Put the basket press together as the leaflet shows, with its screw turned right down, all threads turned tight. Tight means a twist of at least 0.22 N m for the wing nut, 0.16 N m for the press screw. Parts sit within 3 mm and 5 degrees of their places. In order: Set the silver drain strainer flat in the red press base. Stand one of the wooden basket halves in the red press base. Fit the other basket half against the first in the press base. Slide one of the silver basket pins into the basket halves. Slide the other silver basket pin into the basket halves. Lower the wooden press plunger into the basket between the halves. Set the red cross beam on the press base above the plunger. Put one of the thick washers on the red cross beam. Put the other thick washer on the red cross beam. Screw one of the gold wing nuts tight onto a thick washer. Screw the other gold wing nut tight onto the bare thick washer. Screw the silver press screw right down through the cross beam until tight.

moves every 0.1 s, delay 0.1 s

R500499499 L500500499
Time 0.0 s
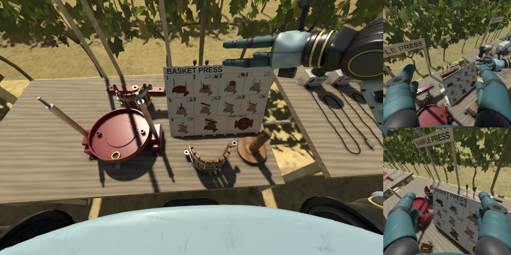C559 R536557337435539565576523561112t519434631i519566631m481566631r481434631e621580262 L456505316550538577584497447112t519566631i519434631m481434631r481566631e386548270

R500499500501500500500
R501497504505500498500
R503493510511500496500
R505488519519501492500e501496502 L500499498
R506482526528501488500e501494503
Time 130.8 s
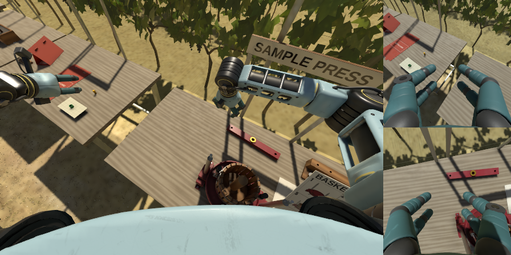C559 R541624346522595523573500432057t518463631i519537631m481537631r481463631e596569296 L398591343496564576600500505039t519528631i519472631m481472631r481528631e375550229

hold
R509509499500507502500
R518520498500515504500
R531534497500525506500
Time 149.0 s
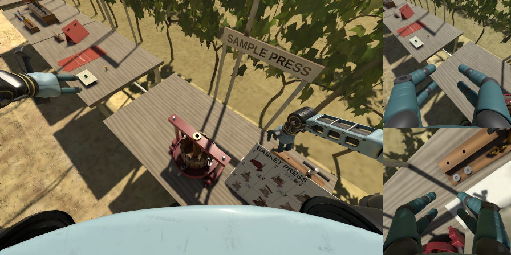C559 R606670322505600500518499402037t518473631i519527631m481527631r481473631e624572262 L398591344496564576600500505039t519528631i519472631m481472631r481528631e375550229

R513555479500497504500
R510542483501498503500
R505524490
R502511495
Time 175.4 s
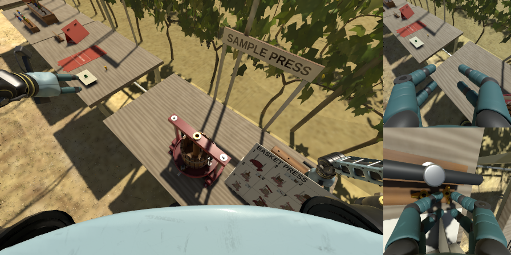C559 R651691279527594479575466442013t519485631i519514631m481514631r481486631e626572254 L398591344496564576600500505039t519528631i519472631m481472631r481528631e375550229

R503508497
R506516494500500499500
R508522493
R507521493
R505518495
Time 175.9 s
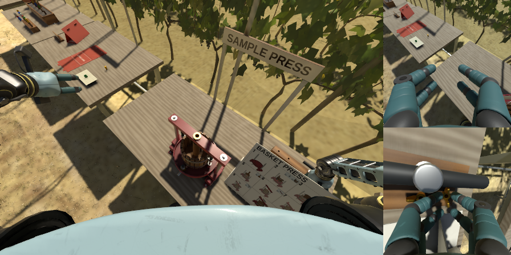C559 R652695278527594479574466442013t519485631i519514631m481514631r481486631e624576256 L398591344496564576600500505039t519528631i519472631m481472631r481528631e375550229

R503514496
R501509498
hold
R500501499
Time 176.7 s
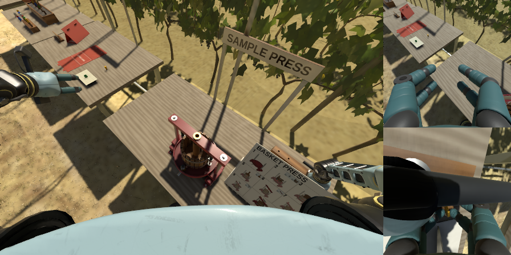C559 R654701277527594479574466442009t519488631i519512631m481512631r481488631e621582258 L398591344496564576600500505039t519528631i519472631m481472631r481528631e375550229

Rt500501500i500498499m500498499r500502499
R500500499t500505497i500489495m500489495r500510495
Rt500511494i500481489m500481489r500518490
Rt500515492i500476486m500476486r500524487
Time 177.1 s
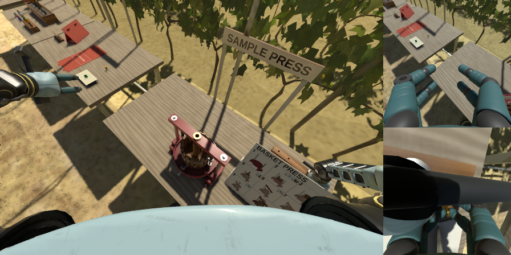C559 R654701277527594479574466442002t519491631i519509631m481509631r481491631e621582258 L398591344496564576600500505039t519528631i519472631m481472631r481528631e375550229

Ri500478488
hold
hold
hold
hold
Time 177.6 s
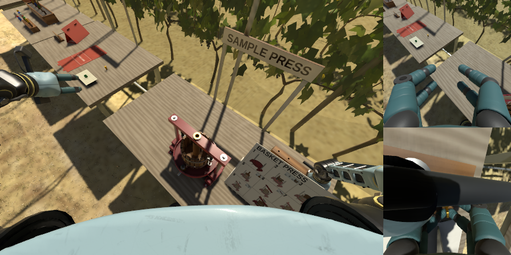C559 R654701277527594479574466442000t519492630i519508630m481508630r481492630e621582258 L398591344496564576600500505039t519528631i519472631m481472631r481528631e375550229

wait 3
R497489502
R493476505
R488459509500498501500
R485446511500496501500
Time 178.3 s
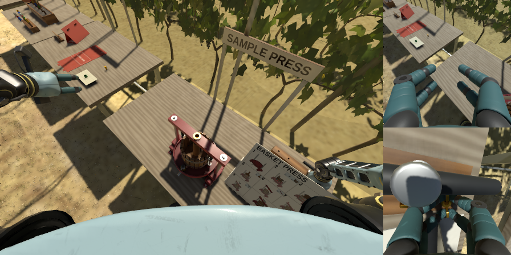C559 R653697278527594479574466443000t519492630i519507630m481507630r481492631e623579257 L398591344496564576600500505039t519528631i519472631m481472631r481528631e375550229

R482436513501494501500
R481431515501493502500
R480428515501491502500
R480428516501491503500
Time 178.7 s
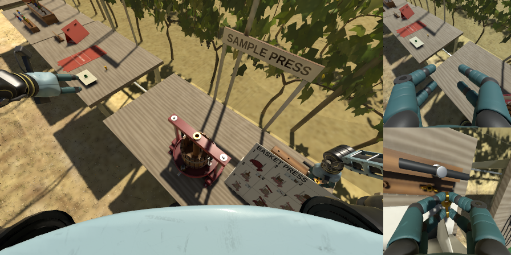C559 R647675283528594482579467448000t519492630i519507630m481507630r481492631e629563249 L398591344496564576600500505039t519528631i519472631m481472631r481528631e375550229

R479428516501490503500
R478429517500489503500
R473432518500487503500
R466436519500486503500
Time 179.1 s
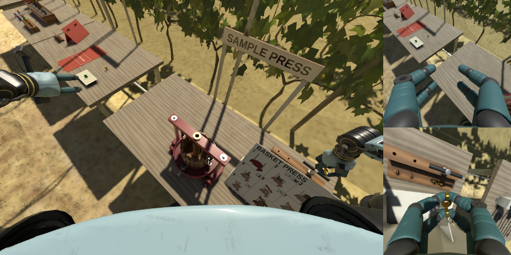C559 R639650289527595487586470458000t519492630i519507630m481507630r481492631e630550238 L398591344496564576600500505039t519528631i519472631m481472631r481528631e375550230

R457444521500483504500
R448452523500481504500
R440465524500479505500
R434477524500477506500
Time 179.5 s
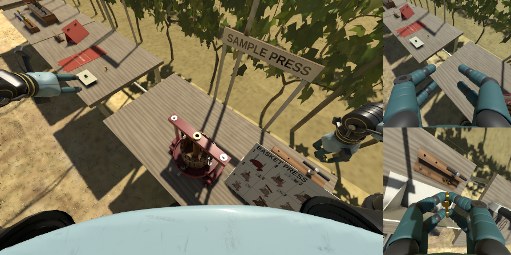C559 R624631297525597493593474476000t519492630i519507630m481507630r481492631e630545234 L398591344496564576600500505039t519528631i519472631m481472631r481528631e375550230

R431490524500476506500
R429499522500476506500
R427505519500476506500
R426507516500476506500
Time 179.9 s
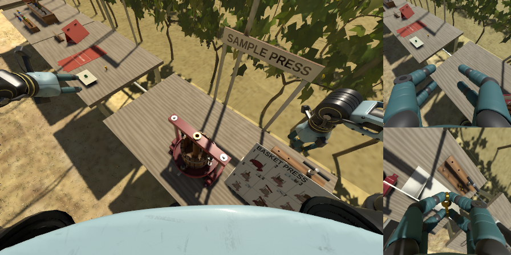C559 R600628305520598499598480503000t519492630i519507630m481507630r481492631e630551243 L398591344496564576600500505039t519528631i519472631m481472631r481528631e375550230

R425506511500477506500e489529546
R425503506500478506500
R426498498500479505500
R426494490499480505500
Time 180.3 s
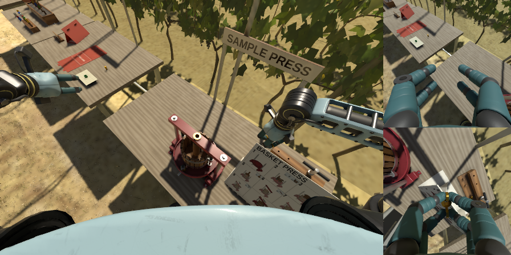C559 R574630309514599503594486530000t519492630i519507630m481507630r481492631e627562258 L398591344496564576600500505039t519528631i519472631m481472631r481528631e375550229

R429490481499481505500
R431486474498483505500
R434485470498485504500
R439487470498486504500
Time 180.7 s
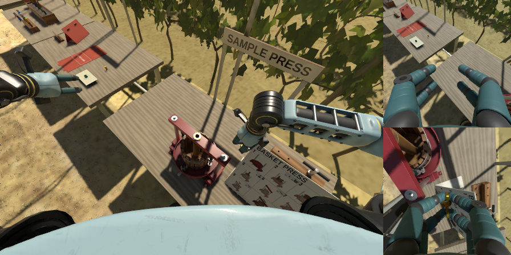C559 R549627303508600504586491551000t519492630i519507630m481507630r481492631e618571273 L398591344496564576600500505039t519528631i519472631m481472631r481528631e375550229

R455500476499490503500
R472512484499494502500
R488515492
hold
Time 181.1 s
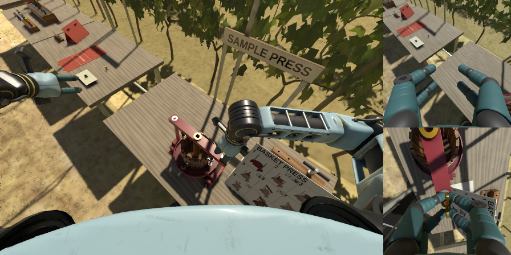C559 R534627296505600504580494560000t519492630i519507630m481507630r481492631e608578284 L398591344496564576600500505039t519528631i519472631m481472631r481528631e376550229

hold
hold
hold
hold
hold
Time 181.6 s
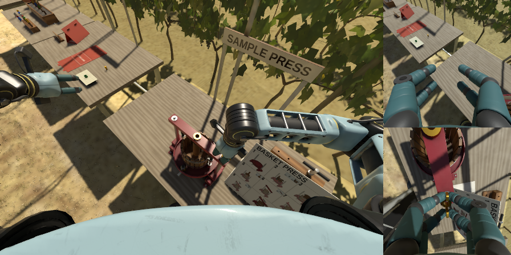C559 R533629295504600503580494560000t519492630i519507630m481507630r481492631e607579284 L398591344496564576600500505039t519528631i519472631m481472631r481528631e375550229

R502500498t500513494i500480489m500479488r500523487
hold
hold
R502499499
hold
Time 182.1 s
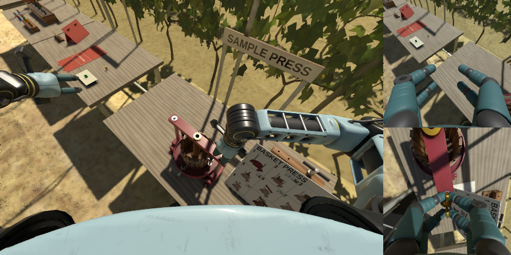C559 R534629295504600503580495560000t519492630i519507630m481507630r481492631e607579284 L398591344496564576600500505039t519528631i519472631m481472631r481528631e375550229

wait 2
R501501499502499498500
R501502500504500496500
R501503500
R500504499502500498500
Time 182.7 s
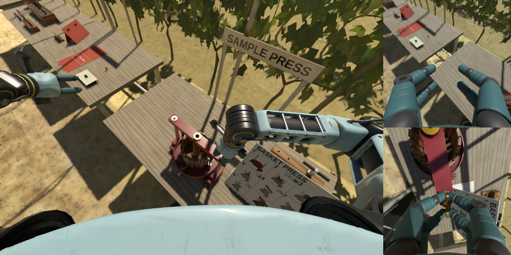C559 R534629295506600505579492561000t519492630i519507630m481507630r481492631e606579284 L398591344496564576600500505039t519528631i519472631m481472631r481528631e375550229

R501506499
R501507499501503500500
R501505499501522500500
R500503499500543500500
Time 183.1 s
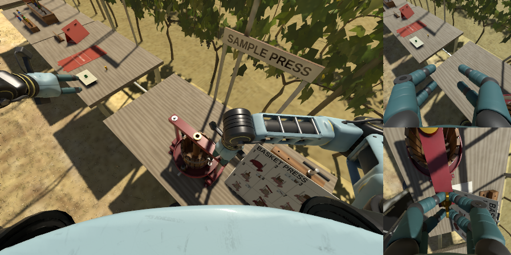C559 R534631296508599507579489560000t519492630i519507630m481507630r481492631e606580284 L398591344496564576600500505039t519528631i519472631m481472631r481528631e375550229

R500501500500558500500e493509501
R500501500500564500500
R501501500500565500500e498500502
R501501500500566500500
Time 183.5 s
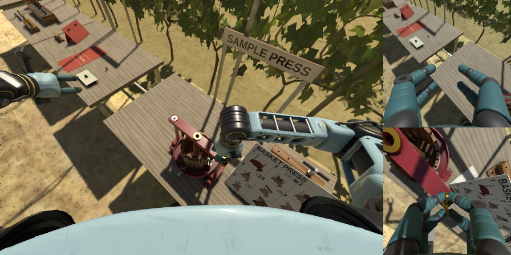C559 R534632296511599502598489516000t519492630i519507630m481508630r481492631e603583285 L398591344496564576600500505039t519528631i519472631m481472631r481528631e375550229

R501501500500566500500
R501501500500562500500
R501501500500544500500
hold
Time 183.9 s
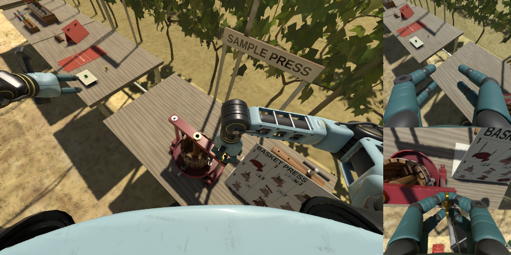C559 R534632296509599494581489442000t519492630i519507630m481508630r481492631e604584284 L398591344496564576600500505039t519528631i519472631m481472631r481528631e375550229

hold
R500501499501502500500
hold
hold
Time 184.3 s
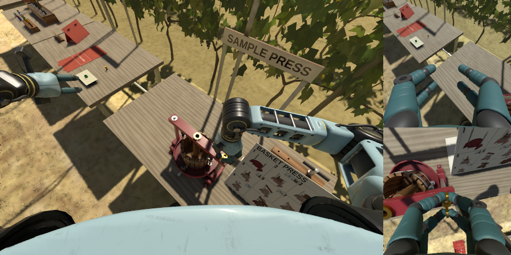C559 R534632296507599491561489421000t519492630i519507630m481508630r481492631e604585283 L398591344496564576600500505039t519528631i519472631m481472631r481528631e375550229

hold
R501500499
hold
hold
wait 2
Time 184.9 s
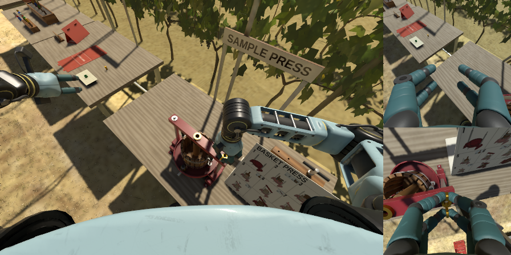C559 R534631296507599492560489421000t519492630i519507630m481508630r481492631e604585283 L398591344496564576600500505039t519528631i519472631m481472631r481528631e375550229

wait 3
Ri500481490m500480489r500522487
Rt500506497i500491496m500490496r500511495
Rt500499500i500501500m500501500r500499500
R501500499t500498500i500502500m500502500r500498500
Rt500496500i500504500m500504500r500496500
hold
Rt500498500
Rt500499500i500502500m500502500r500498500
Rt500499500i500503500m500502500r500498500
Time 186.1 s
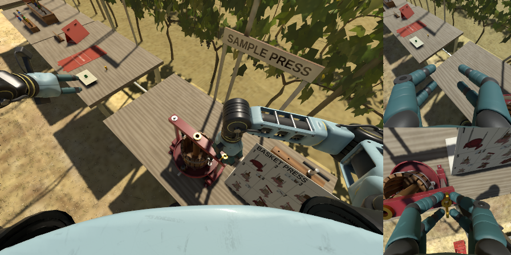C559 R534632296507599492560489421008t519487630i519512630m481512631r481488631e604585283 L398591344496564576600500505039t519528631i519472631m481472631r481528631e375550229

R501495499t500486500i500514500m500514500r500486500
R500489499t500479500i500521500m500521500r500479500e501489507
R501484499498498503500t500482500e506484505
R502481499494496508500t500491500i500511500
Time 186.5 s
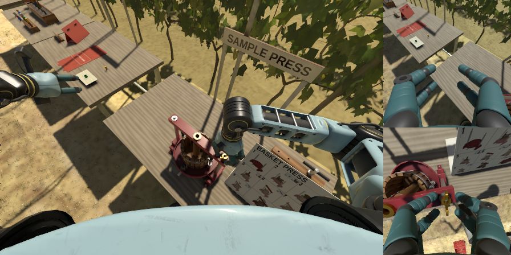C559 R534629296507599492561490421039t519472631i519526631m481526631r481473631e604584283 L398591344496564576600500505039t519528631i519472631m481472631r481528631e375550229

R504484498489494515500m500505500
R506489497486492520500
R507494497484491523500
R507496497483490524500
